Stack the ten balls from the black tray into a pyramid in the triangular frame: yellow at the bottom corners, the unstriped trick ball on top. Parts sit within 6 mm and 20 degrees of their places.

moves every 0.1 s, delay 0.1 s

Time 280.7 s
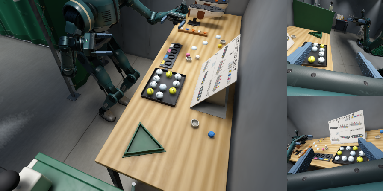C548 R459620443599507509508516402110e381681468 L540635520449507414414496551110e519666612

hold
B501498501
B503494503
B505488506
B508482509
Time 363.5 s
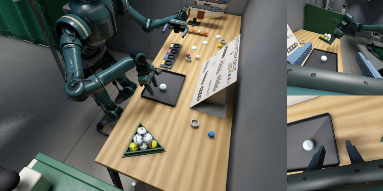C548 R513670415539592492462508408051e428637382 L541635492461507408408496539110e508666580

R514510548
R515515539501499499500
R515520527
R511518515
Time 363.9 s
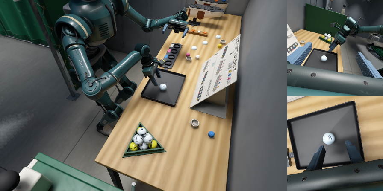C548 R519675435541591494463510408051e442643390 L541635492461507408408496539110e508666580

R505508506
hold
hold
R504509499
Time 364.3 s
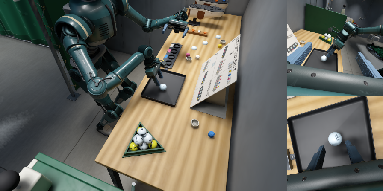C548 R522680438541591494464510407051e445645393 L541635492461507408408496539110e508666580

R508518499
R510522499
R510522498
R508518498
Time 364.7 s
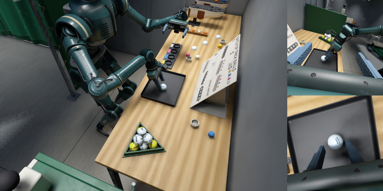C548 R525686438541591494464510407051e445648394 L541635492461507408408496539110e508666580

R506513499
R503507500
hold
hold
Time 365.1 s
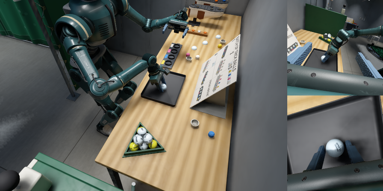C548 R528692437541591494464510407051e446650396 L541635492461507408408496539110e508666580

R500499500501500500486
hold
hold
hold
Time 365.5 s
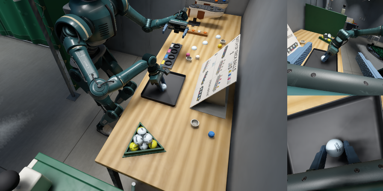C548 R528692438541591495464511407042e445650396 L541635492461507408408496539110e508666580

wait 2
R500487499
R500472498
R499460495499501500500
R497455491498502500500
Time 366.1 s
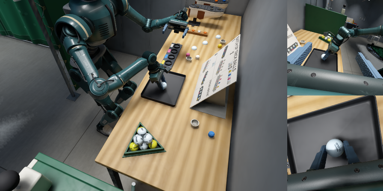C548 R528686437541591495464511408041e446648395 L541635492461507408408496539110e508666580

R494454483498504501500
R491458474498505501500
R488467465497505501500
R486476458497506501500
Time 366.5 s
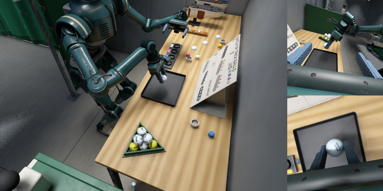C548 R525667430540591490459509409041e446639391 L541635492461507408408496539110e508666580

R485485454497506501500
R485492452497505501500
R484497450497505501500
R483500450497506501500
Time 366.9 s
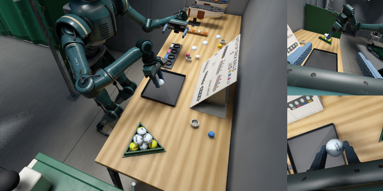C548 R518659411538591483451504413041e436634384 L541635492461507408408496539110e508666580

R484501451497506501500
R484500451497506501500
R484500451497506501500
R483500451497506501500e474488493
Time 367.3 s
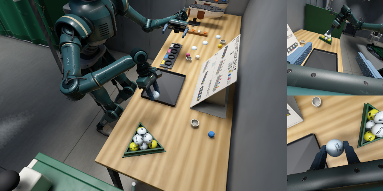C548 R510659389535591476444500417041e423631380 L541635492461507408408496539110e508666580

R483501451497505501500e477490495
R484501451496505501500e481495497
R484503451497505501500e483496498
R484504453498504501500e484494498
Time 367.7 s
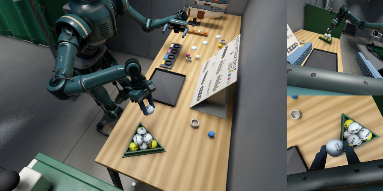C548 R503659368531590469437495422041e413627378 L541635492461507408408496539110e508666580

R486507461498503500500
R490509470
R495507484
R498502494
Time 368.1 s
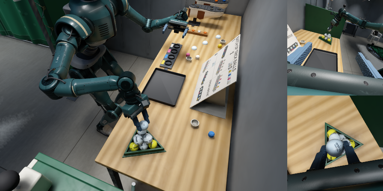C548 R496662350529589466434493425041e407626377 L541635492461507408408496539110e508666580

hold
hold
R501510501
R501520502
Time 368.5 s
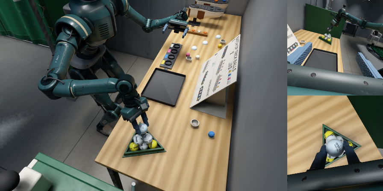C548 R496663349529589466434493425041e406626377 L541635492461507408408496539110e508666580

R501522501
R501518501
R500514501
R499510500
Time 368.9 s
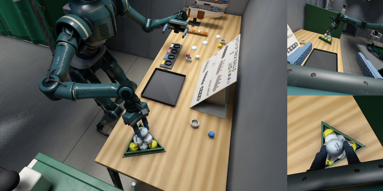C548 R496672349529589466434493425041e406628378 L541635492461507408408496539110e508666580

R500505499
hold
hold
R500501500500500501514
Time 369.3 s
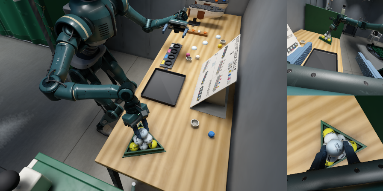C548 R496674349529589466434493425041e406628378 L541635492461507408408496539110e508666580

R500501500500500501510
hold
R500500500
R499498501
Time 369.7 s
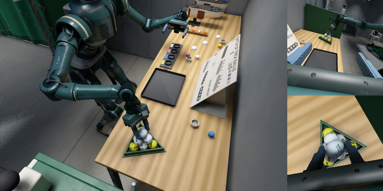C548 R496674349528590466434492425051e406629378 L541635492461507408408496539110e508666580

R497490504
R493479507500500499507
R489468512
R485461517501500500522
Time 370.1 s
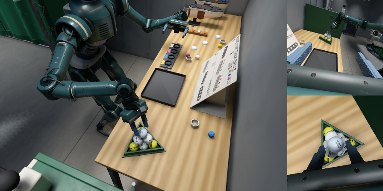C548 R494668352529589466434493425056e405627377 L541635492461507408408496539110e508666580

R483461520
R482464520500500501514
R484471518
R488479515
